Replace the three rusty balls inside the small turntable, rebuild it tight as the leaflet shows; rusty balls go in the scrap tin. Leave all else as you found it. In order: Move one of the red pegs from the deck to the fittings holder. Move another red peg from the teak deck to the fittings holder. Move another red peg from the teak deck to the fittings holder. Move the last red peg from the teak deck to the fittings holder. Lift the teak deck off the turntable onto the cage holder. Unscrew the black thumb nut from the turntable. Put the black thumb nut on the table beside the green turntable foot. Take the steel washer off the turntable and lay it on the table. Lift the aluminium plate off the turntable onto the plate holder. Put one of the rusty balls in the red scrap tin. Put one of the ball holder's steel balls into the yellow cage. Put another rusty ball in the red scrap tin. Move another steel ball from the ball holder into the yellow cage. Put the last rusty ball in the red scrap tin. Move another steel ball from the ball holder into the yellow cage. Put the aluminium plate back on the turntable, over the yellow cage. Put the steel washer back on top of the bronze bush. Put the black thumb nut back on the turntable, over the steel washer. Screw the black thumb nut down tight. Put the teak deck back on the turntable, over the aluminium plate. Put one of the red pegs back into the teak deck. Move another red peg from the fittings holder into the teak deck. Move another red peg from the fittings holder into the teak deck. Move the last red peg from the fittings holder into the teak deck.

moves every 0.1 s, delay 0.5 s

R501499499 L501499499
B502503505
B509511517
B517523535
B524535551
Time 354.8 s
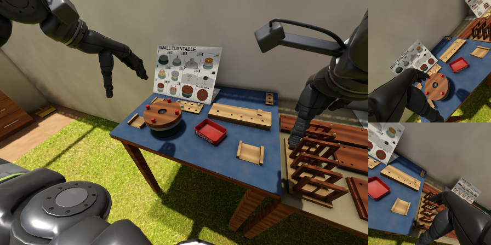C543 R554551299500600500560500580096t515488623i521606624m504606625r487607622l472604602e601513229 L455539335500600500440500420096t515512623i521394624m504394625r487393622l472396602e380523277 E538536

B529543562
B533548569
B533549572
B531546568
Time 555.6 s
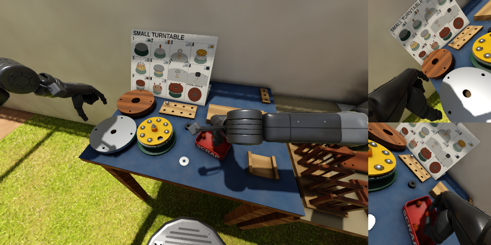C549 R525603318500600500497500600006t518532607i518561608m506546563r490543556l478542551e605550282 L411588341500600500462500407056t515502625i515405625m507457575r490459566l479461560e366548250 E506540

hold
hold
Rt499503498i501494497
Rt500501499i501498499
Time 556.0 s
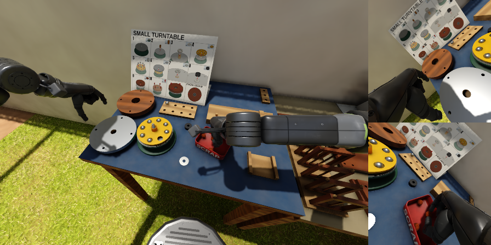C549 R525605318500600500497500600006t518532607i518561608m506546563r490543556l478542551e605552282 L411588341500600500462500407056t515502625i515405625m507457575r490459566l479461560e366548250 E506540

Rt500499500i500501500
Rt500498500
Rt500497500i499502500
Rt500494500i499508500m500499505r500498503l500500502
Rt499494501i499508500m500499506r500498506l501498505
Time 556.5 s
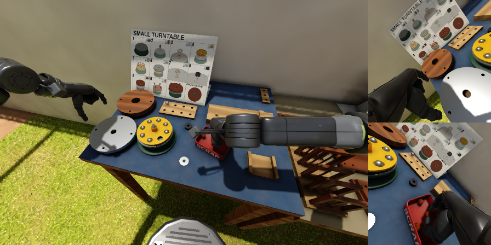C549 R525606318500600500497500600006t518532607i518561608m506546563r490543556l478542551e605552282 L411588341500600500462500407056t515502625i515405625m507457575r490459566l479461560e366548250 E506540

Rt499496500m500500506r500499505l501496505
Rm500500506l501498505
Rm500499505r500500502l500500503
Rm500499504r500500502l500500503
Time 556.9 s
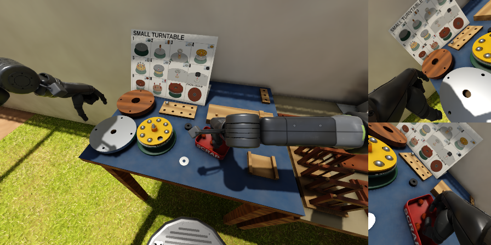C549 R525606318500600500497500600009t518530607i518562608m506546563r490543556l478542551e605552282 L411588341500600500462500407056t515502625i515405625m507457575r490459566l479461560e366548250 E506540

Rr500500502
R500498500r500500502
R496492505500499500500r500500502
R490486512500497500500r500500502
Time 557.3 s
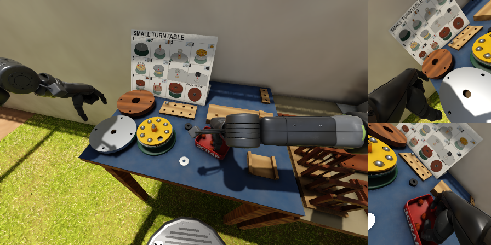C549 R525606318500600500497500600018t517524607i517569608m506545570r490541561l479539556e605552282 L411588341500600500462500407056t515502625i515405625m507457575r490459566l479461560e366548250 E506540

R478487526501495500500
R468492538501493500500e469494520
R458496549501491500500e460496524
R454496554501490500500e454497524
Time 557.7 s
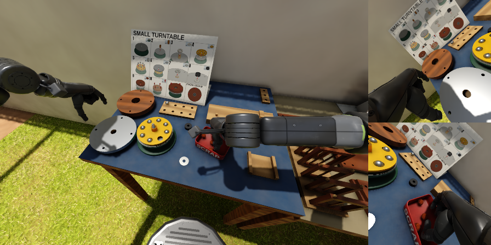C549 R525606318500600500497500600017t517524606i517570608m506544574r490541564l478539559e605552282 L411588341500600500462500407056t515502625i515405625m507457575r490459566l479461560e366548250 E506540

R451496557501489501500e450501522
R451495557502489501500e446502520
R451496557502489501500e442503517
R451497556502489501500e438504514
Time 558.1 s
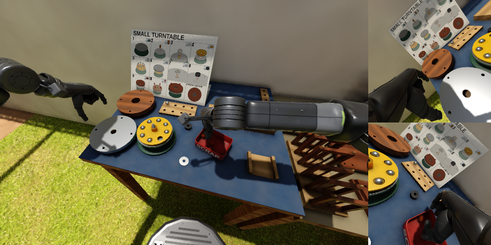C549 R516602329500600500490500599017t517524606i517570608m506544574r490541566l478539559e598550287 L411588341500600500462500407056t515502625i515405625m507457575r490459566l479461560e366548250 E506540

R454496553502490501500
R460497547503492501500
R471501534503494501500
R482506522502496501500
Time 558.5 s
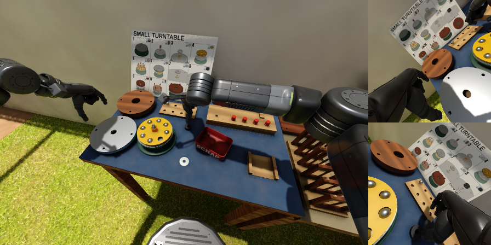C549 R497601350500600501476499597017t517524606i517570608m506544574r490541566l478539559e580550295 L411588341500600500462500407056t515502625i515405625m507457575r490459566l479461560e366548250 E506540

R492506510
hold
R501499500501500500500
hold
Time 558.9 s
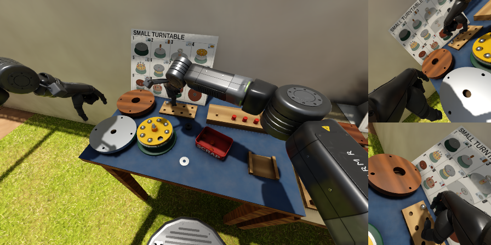C549 R480600369500600502464498593017t517524606i517570608m506544574r490541566l478539559e557551298 L411588341500600500462500407056t515502625i515405625m507457575r490459566l479461560e366548249 E506540

hold
hold
R500506500
R500512500
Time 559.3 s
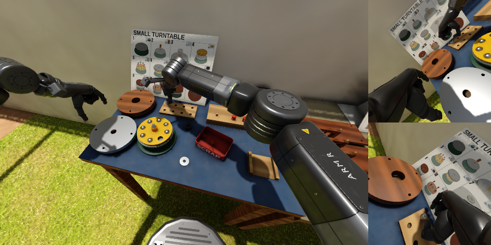C549 R477602373499600502462497592017t517524606i517570608m506544574r490541566l478539559e547553298 L411588341500600500462500407056t515502625i515405625m507457575r490459566l479461560e366548250 E506540

R500516500
R501513499
R502511499
R501509499
R501506499
hold
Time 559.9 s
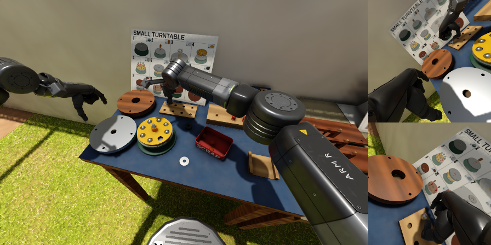C549 R477604374499600503462497592017t517524606i517570608m506544574r490541566l478539559e547554298 L411588341500600500462500407056t515502625i515405625m507457575r490459566l479461560e366548250 E506540

hold
hold
Rt501505500i501494500
hold
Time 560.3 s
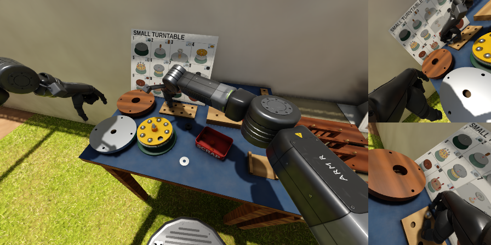C549 R477609374499600503462497592017t517524606i517570608m506544574r490541566l478539559e546557297 L411588341500600500462500407056t515502625i515405625m507457575r490459566l479461560e366548250 E506540

Ri501494500
Rt500502500i501494500
Ri501494500
Rt500502500i501494500
Rt500503500i500500499
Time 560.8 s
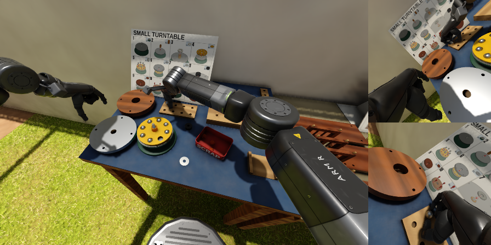C549 R477610374499600503462497592016t517525607i517568608m506544574r490541566l478539559e546558297 L411588341500600500462500407056t515502625i515405625m507457575r490459566l479461560e366548250 E506540

Rt500500499i500498498
Rt500502498i500496497m500500499r500500499l500500499
Rt501504498i501493497m500500497r500500497l501500497
R501496499
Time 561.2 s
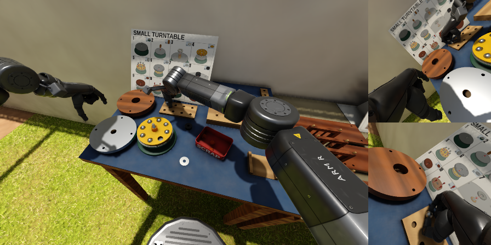C549 R477610374499600503462497592008t518529607i518561608m506544574r490541566l478539559e546558297 L411588341500600500462500407056t515502625i515405625m507457575r490459566l479461560e366548250 E506540

R501493499m500500497r500500497l501501497
R501489499t499502498i500495498m500500497r500500497l501501498
R501486499t499501499i500496499m500500497l500500498
R501482498m500500497r500501498l500501498
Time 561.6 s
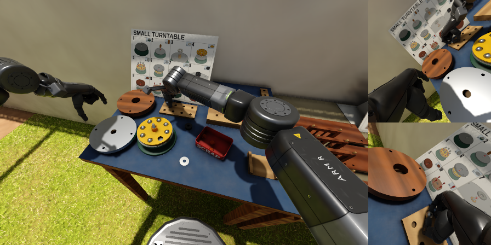C549 R477610374499600503462497592006t517530606i518560608m506544574r490541566l478539559e546558297 L411588341500600500462500407056t515502625i515405625m507457575r490459566l479461560e366548250 E506540

R501476496i501496498e502485500
R501476485500502500500l500501500
R501480467500506500500
R501487449500509500500
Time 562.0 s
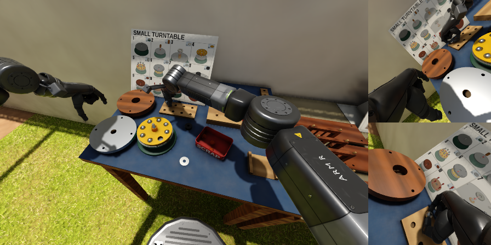C549 R477608374499600503462497592006t518531607i518560608m506544570r490541562l479540555e546557297 L411588341500600500462500407056t515502625i515405625m507457575r490459566l479461560e366548250 E506540

R501489441501511500500t499502498
R500489437500511500500i501495498e519486499
R500489437500511500500t500503498m500501499r499501499l500500499e511486499
R500488437499511500500i501494497m500501498r499501498l500500498e505486499
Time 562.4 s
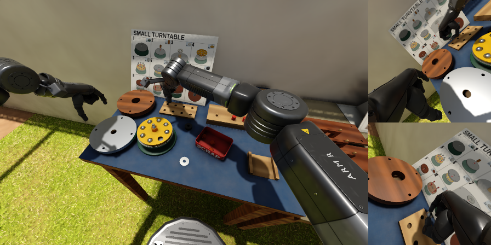C549 R477601373499600503463497593006t518531607i518559609m506544567r490541560l479541554e548552298 L411588341500600500462500407056t515502625i515405625m507457575r490459566l479461560e366548250 E506540

R501489437499512500500t500504497m500500497r500501497l500501498e499490500
R500489440499511500500i501493496m500500497l500501498e493490500
R500490442500511499500r500501498
R500494451500509499500
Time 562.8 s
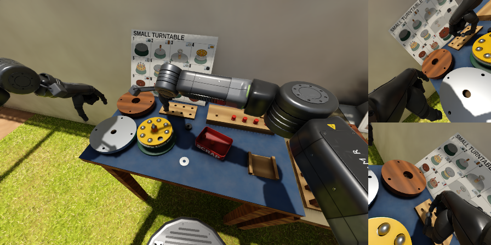C549 R477597352499600504475496597006t517531607i518560609m506544567r490541560l479541554e559548298 L411588341500600500462500407056t515502625i515405625m507457575r490459566l479461560e366548250 E506540

R500501465500506500500
R500505480499503500500
hold
Rt499502498i501495497
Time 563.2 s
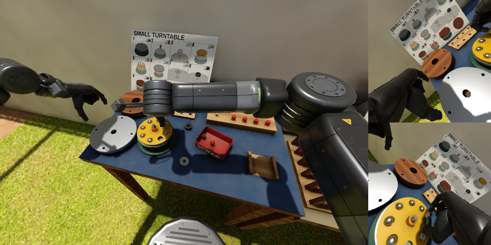C549 R477593330499600504489496599006t518531607i518560609m506544564r490543557l478542552e560543298 L411588341500600500462500407056t515502625i515405625m507457575r490459566l479461560e366548250 E506540

Rt499500499i500496498m500500501r500499501l501499501
Rm500500503r500499502l501499502
Ri501496498r500499503
Rm500499503l500499502
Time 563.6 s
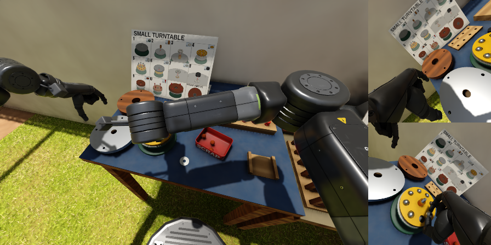C549 R477593316500600505498495600006t518531607i518560609m506545563r490543556l478542551e557543299 L411588341500600500462500407056t515502625i515405625m507457575r490459566l479461560e367548250 E506540

hold
hold
R501505498500502500500
R500511498500503500500
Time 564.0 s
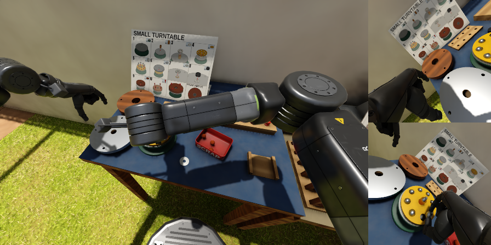C549 R477593315500600504498496600006t517531607i518560609m506545564r490542557l478541552e557543298 L411588341500600500462500407056t515502625i515405625m507457575r490459566l479461560e366548250 E506540

R500514498
R500511499
R501509499
R501507499
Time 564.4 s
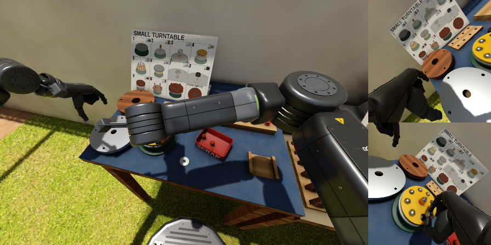C549 R477593315500600504498496600006t517530607i519559608m506544567r490542559l478540554e557543298 L411588341500600500462500407056t515502625i515405625m507457575r490459566l479461560e366548250 E506540

R501504499
hold
hold
hold
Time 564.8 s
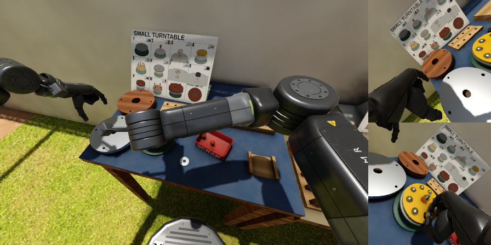C549 R477598315500600504501496600006t517530607i519559608m506544567r490542559l478540554e556546299 L411588341500600500462500407056t515502625i515405625m507457575r490459566l479461560e367548250 E506540

Ri500497499r500500501
Ri500499500r500500501
Rt500499500i500501500r500500499
Rt500498500i500501500r500500499
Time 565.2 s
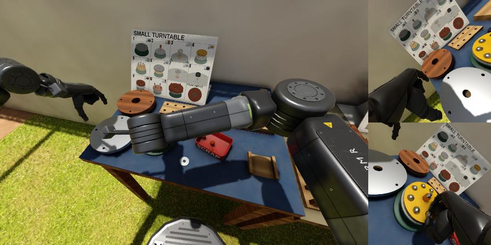C549 R477600315500600504501496600006t517530607i519559608m506544567r490542559l478540554e556547299 L411588341500600500462500407056t515502625i515405625m507457575r490459566l479461560e366548250 E506540

Rt500497500i500502499
Rt500495500i499507499m500500503r500500502l500500502
Rt500498500m500500505r500498503l501499503
Rm500500505r500498504
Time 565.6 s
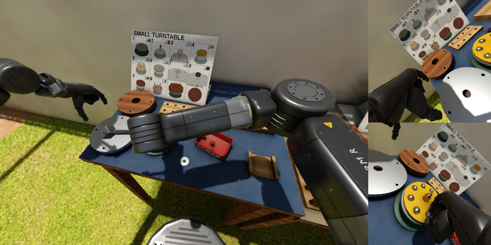C549 R477600315500600504501496600006t517530607i518560609m506544567r490542560l478540554e556547299 L411588341500600500462500407056t515502625i515405625m507457575r490459566l479461560e366548250 E506540

Rm500500504r500498503l501499503
Rr500500502
R501498499r500500502e498496500
R501490499l500500501e499491500
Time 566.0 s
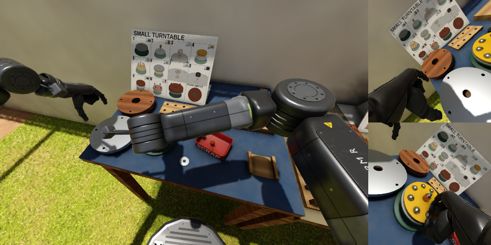C549 R477600315500600504501496600011t517527606i518563608m506543568r490542560l478540554e556547299 L411588341500600500462500407056t515502625i515405625m507457575r490459566l479461560e366548250 E506540

R501481499
R501475499r500501501
R501477499
R501484499
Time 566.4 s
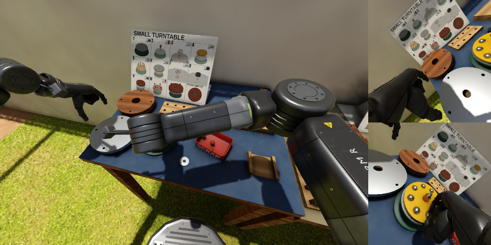C549 R477600315500600504501496600014t517526607i517567608m506543573r490540564l479539558e556547299 L411588341500600500462500407056t515502625i515405625m507457575r490459566l479461560e366548250 E506540

hold
hold
hold
hold
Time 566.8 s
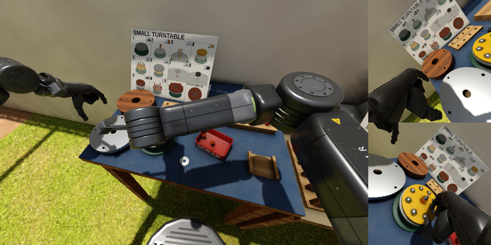C549 R477594315500600504501496600014t517526607i517567608m506543574r490540565l479539559e556543298 L411588341500600500462500407056t515502625i515405625m507457575r490459566l479461560e366548250 E506540

R496489499t499495500i499506500 L499500499500501499500t500496500i500506501
R489481500501499500500t498489501i499511500e489484498 L497503498499502497500
R476481502506490502500t497485508i498515508e486481497 L495505497498503496500i500505500
R464490504511481503500t498485514i498516517e486490498 L494507497497503494500t500501500i500499500
R452497505514473504500t500489514i499511514e482500499 L493508498496504493500t500487500i501512500m500500498r500500499l500500499
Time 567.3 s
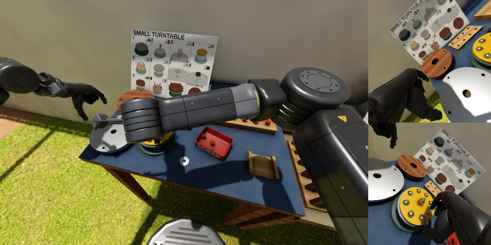C549 R477591315500600504501496600014t517526607i517567608m506543574r490540566l479539559e556541298 L411588341500600500462500407056t515502625i515405625m507457575r490459566l479461560e366548250 E506540

R445500506515471504500 L492510498496504492500t500499500i500501500m499500500r500501500l501500500
R447501506515471505500e482514500 L492510497496505492500t500491500i500509500m500500499
R456502504514475505500t500499501e488524501 L492509497497505493500t500504499i500494499m500500501r500500501
R468507503510482504500e491531501 L494507498497504494500
